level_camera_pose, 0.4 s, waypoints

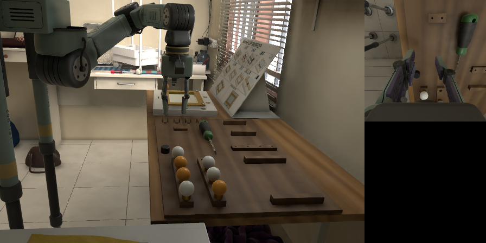R -9 258 857, 0 100 1, 99 0 11, 40. Base. Camera 366, 2 33 94, 100 -5 0
R498564464500600501599500511040 B500500500

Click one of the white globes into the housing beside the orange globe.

R502567425501600500599499513040
